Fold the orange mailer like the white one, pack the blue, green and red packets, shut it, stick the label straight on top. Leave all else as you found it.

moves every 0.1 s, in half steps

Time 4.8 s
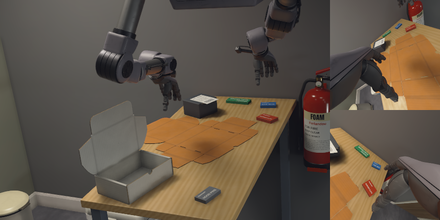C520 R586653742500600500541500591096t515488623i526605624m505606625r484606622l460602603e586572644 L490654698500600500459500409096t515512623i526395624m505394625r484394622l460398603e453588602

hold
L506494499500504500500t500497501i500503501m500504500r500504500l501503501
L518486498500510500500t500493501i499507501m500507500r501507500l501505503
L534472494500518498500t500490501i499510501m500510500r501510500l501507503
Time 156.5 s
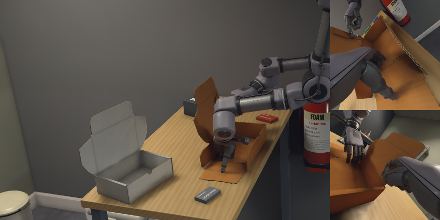C520 R552681711457588480420453463000t533578595i526610621m505540564r489537559l473536554e664623708 L535700650482598508471503404094t511508624i526397624m505401625r484400622l462404606e607623614

R517502494i500502500
R539500484
R570498475
R594494472i500503499
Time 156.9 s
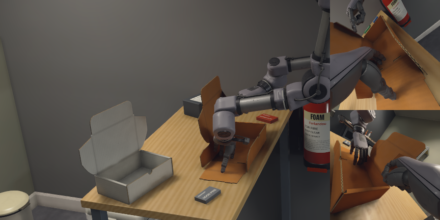C520 R562680707457588481420453463000t533578595i527612621m505540564r489537559l473536554e671620705 L535700650482598508471503404094t512508624i526397624m505401625r484400622l462404606e607623614

R608490475i500500499
R603486483
R583486489i500498500
R558490494i500498501
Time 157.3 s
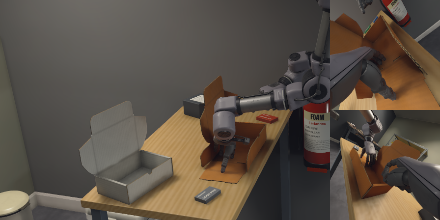C520 R581677703457588481419453464000t533578595i527612621m505540564r489537559l473536554e689611703 L535700650482598508471503404094t511508624i526397624m505401625r484400622l462404606e607623614

R528496497
hold
hold
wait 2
Rt500493507m500499504r500500501
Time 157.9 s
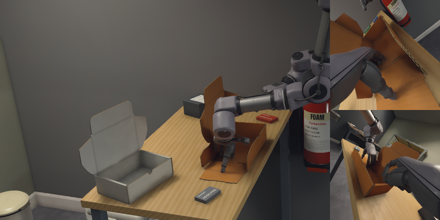C520 R583677703457588481420453464000t533578595i526610622m505540564r489537559l473536554e692610703 L535700650482598508471503404094t511508624i526397624m505401625r484400622l462404606e607623614

Rt497473523i500498502m500500523r501497514l501498505
Rt490439531i500496502m500526552r500509545l501498527
Rt486429521i499495502m500559553r497547560l496522550
Rt486439505m500556533r495564545l488561543
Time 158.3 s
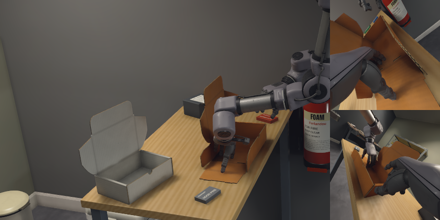C520 R583677703457588481420453464065t522513627i526606624m505579623r488563617l472545598e692610703 L535700650482598508471503404094t511508624i526397624m505401625r484400622l462404606e607623614

Rt491465496m500535508r496551516l487563519
Rt496484496m500517500r498523500l492537499
Rm500510499r499513498l497516494
Rm500506500
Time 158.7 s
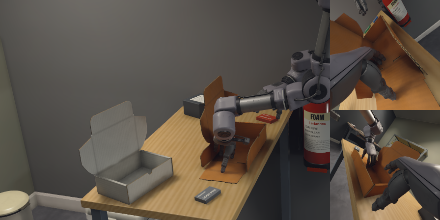C520 R583677703457588481420453464096t516488623i526605624m505605625r484603622l461600604e692610703 L535700650482598508471503404094t512508624i526397624m505401625r484400622l462404606e607623614

Rl499504498
hold
hold
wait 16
R496486498498502504500t499507502i499493502m500498500r500499500l500499500
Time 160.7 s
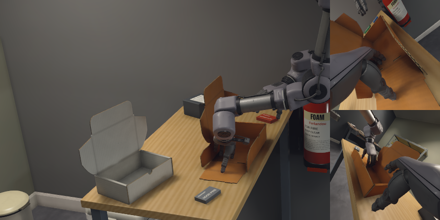C520 R583677703457588481420453464096t516488623i526605624m505606625r484606622l460602603e692610703 L535700650482598508471503404094t511509624i526397624m505401625r484400622l462404606e607623614

R485470493495504509500t499511502i499490502m500495500r500495500l501497502
R471448489491506513500t500513501i499488501m500492500r501492500l501495503
R460428484490506519500t500512500i499489500m500490500r501491500l502493504
R454416483490504523500t500510500i499490500m500490500r501490500l501493503
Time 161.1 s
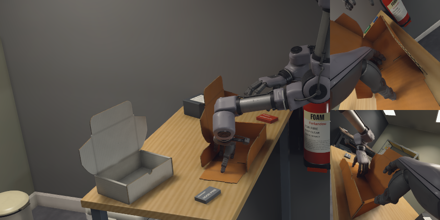C520 R575663700446581477425441470074t515504625i524590626m505596625r485596622l462595607e692610700 L535700650482598508471503404095t511509624i526397624m505401625r484400622l462404606e607623614

R450414485490504523500t500504500i500497500m500489500r501490500l502493503
R446418487488502521500t500504500i500496500m500490500r501490500l502492502
R441424490490500521500m500495500r500496500l502493501
R427434494490500521500i500500499m500500499r500497500
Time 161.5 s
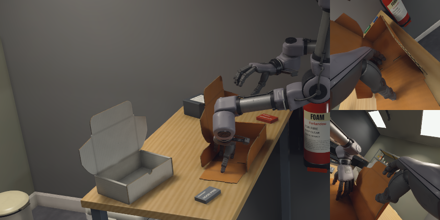C520 R561645697433569473435428476061t515509625i524585626m505586625r486586622l464585609e686612695 L535700650482598508471503404095t511509623i526397624m505401625r484400622l462404606e607623614

R419448496490502521500t500510500i500497500m500498500l500499500
R412468503490508519500t500501500i500499500m500499500
R406484506490512517500t500498500m500498500
R420502504493512513500i500501500
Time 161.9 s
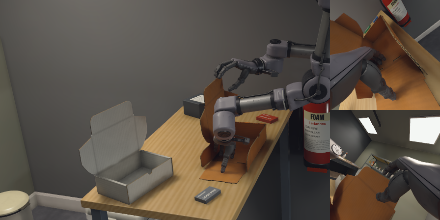C520 R541639698423557472445418485058t515511625i524584626m505585625r486585622l464585609e670619694 L535700650482598508471503404095t511509623i526397624m505401625r484400622l462404606e607623614

R440514502495510509500
R472528501499506508500
R496534500503502510500
R510526499508500517500
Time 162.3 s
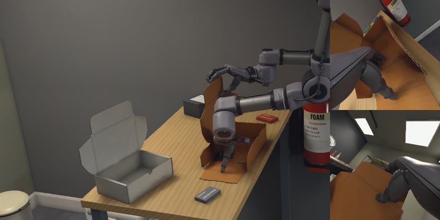C520 R535644698418551475451414487060t515509625i524585625m505584625r486585622l464585609e663622697 L535700650482598508471503404095t511509624i526397624m505401625r484400622l462404606e607623614

R514512497513500527500
R514510497515500533500i500498500
R512510497518498534500
R514512497515498533500t498500500i500496500
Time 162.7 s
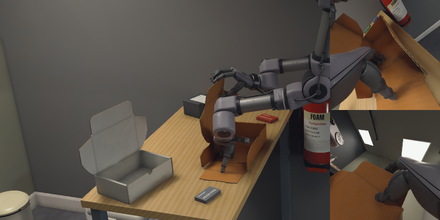C520 R537644697408534480471407477061t517510625i524587625m505584625r486585622l464585609e663623708 L535700650482598508471503404095t511509623i526397624m505401625r484400622l462404606e607623614

R519516494513500529500i500495500
R529524491512500519500t496499499i499494500
R539528490511500511500
R546534493515502508500t496496499i499490500
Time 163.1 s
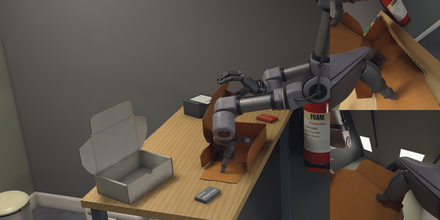C520 R543647695404522484483406470065t514510624i525595624m505584625r486585622l464585609e664623710 L535700650482598508471503404095t512509624i526397624m505401625r484400622l462404606e607623614

R546538499521506506500t499498500i499486501
R538542500524510496500t501500500i498481501
R530542499525514485500t502500501i498481501
R510536501526514481500i499488500
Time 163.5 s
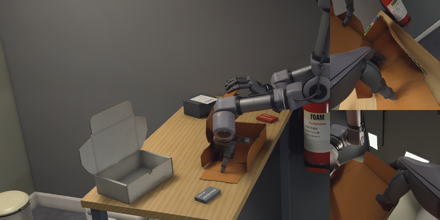C520 R549654696404528496476413457061t515509624i524584625m505584625r486585622l464585609e669621708 L535700650482598508471503404095t511509623i526397624m505401625r484400622l462404606e607623614

R495534509526514481500
R485532512518512484500t500501500
R483532512513510489500i499486500
R491530507t500503500i499491501m500499500r500497500l501497500
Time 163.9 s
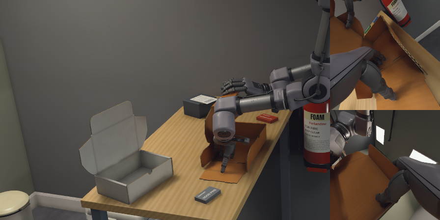C520 R545657699406534506467419451065t515509624i525594624m505584625r486585622l464585609e669621706 L535700650482598508471503404095t512509623i526397624m505401625r484400622l462404606e607623614

Rt500508500m500498500r500496500l501496500
R504524496t501513499i499485501m500496500
R504520496t501512499i498482501
R507510493501498492500t500493500i499486501m500499500r500503500l499504500
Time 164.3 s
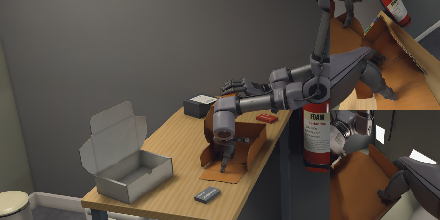C520 R545657699406534506467419452053t516522624i525596624m505584625r486581622l465581609e669621706 L535700650482598508471503404095t512509623i526397624m505401625r484400622l462404606e607623614

R511504491497496492500i498484501l499504500
Ri498483501
Ri498483501
Rt500498500i498482500
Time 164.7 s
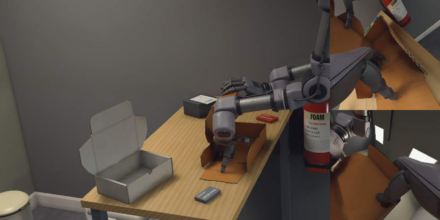C520 R545656698407535504467418454062t515510624i525591625m505584625r486584622l464585609e670621705 L535700650482598508471503404095t512509623i526397624m505401625r484400622l462404606e607623614

R504502500500500500500i498482500
Ri498481500
Ri498482500
hold
Ri498484499
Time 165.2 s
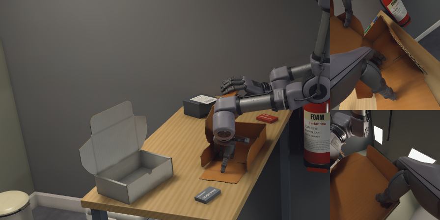C520 R545655698406534504468417454060t515509624i524586626m505584625r486584622l464585609e670621705 L535700650482598508471503404095t512509623i526397624m505401625r484400622l462404606e607623614

hold
R508514501503500494500i498484499
R512520499505498491500i498483499
R514508499495496490500
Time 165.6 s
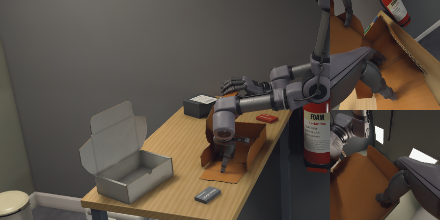C520 R546655698407536503467418454061t515509624i524586626m505584625r486584622l464585609e670620705 L535700650482598508471503404095t512509623i526397624m505401625r484400622l462404606e607623614

R510486497481494490500
R500468500475492491500i498483498
R494456503471490493500
R506448497473488489500i500501500
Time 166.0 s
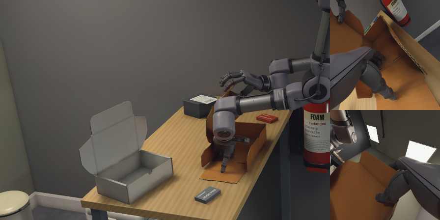C520 R545648697410541489464412469052t515509624i522569624m505584625r486584622l464585609e672620705 L535700650482598508471503404095t512509623i526397624m505401625r484400622l462404606e607624614

R527442493476486484500i501509501
R554454498482488482500i501513501
R575478506490490481500i501512501
R571494507494492483500
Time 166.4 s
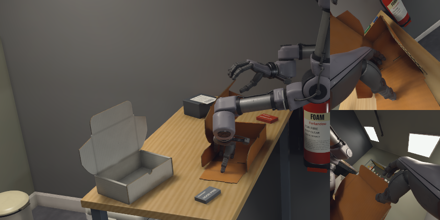C520 R558640696418551476454415475059t515509624i524583625m505584625r486584622l464585609e683615703 L535700650482598508471503404095t512509623i526397624m505401625r484400622l462404606e607623614

R551498505497494488500
R526500503
R512502503500500498500
hold
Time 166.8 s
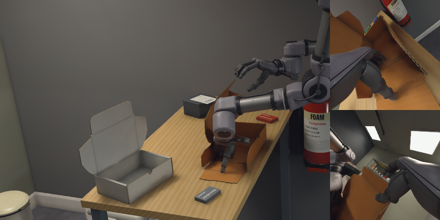C520 R562640697420554474451416475060t515509624i524584626m505584625r486584622l464585609e689612706 L535700650482598508471503404095t511509623i526397624m505401625r484400622l462404606e607623614

hold
R518502498506494495500 L512514497
R536504496511488489500 L514494495498498500500
R552512495514482482500 L520466484500492498500
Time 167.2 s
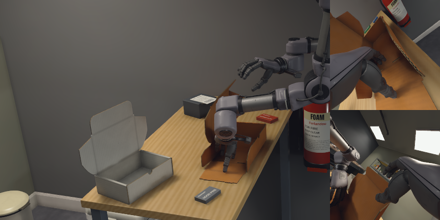C520 R568641696425560473448421468060t515509624i524584626m505584625r486584622l464585609e691611706 L537699649483598507472502404090t514506624i525401625m505401625r484400622l462404606e609624614

R556520494518480478500 L521440472504486496500
R552528497522478478500 L527438455507478493500t500501500i500500501m500499500
R544536497520476478500 L538452442509472491500t500501500
R534538498520476476500 L543462433511468489500
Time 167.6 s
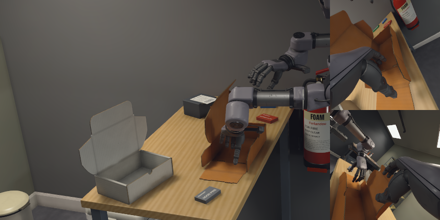C520 R579648695441576471444436448060t515509624i524584626m505584625r486584622l464585609e696607708 L544686639486599510490509401090t515506625i525401626m505401625r484400622l462404606e621625604

R522532500520478476500 L543468431511468489500
R514520499518480480500 L543472427511468489500
R510512499516484482500 L545478427511468489500
R504506500511492489500 L547486427511468491500
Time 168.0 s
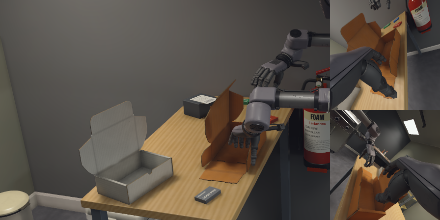C520 R582652696457586474444452433060t515509624i524584626m505584625r486584622l464585609e692610704 L553680623492599515515516402090t515506625i525401626m505400625r484400622l462404606e634621581

R500502498504498496500 L545492429511470491500
L535496446509476493500
L521500466506486495500i500500499
L510502485502494498500
